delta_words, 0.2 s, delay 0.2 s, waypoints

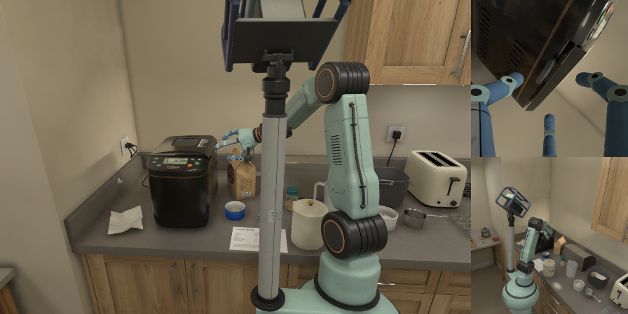R -48 392 1100, -83 43 35, -45 -89 3, 81, tips 0 -49 146, 43 25 146, -42 24 146. Base. Camera 699, 0 37 93, 100 1 0

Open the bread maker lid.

R left 6 down 10 tipleft 2 open 1t500500500i501499500m500501500 B500500500
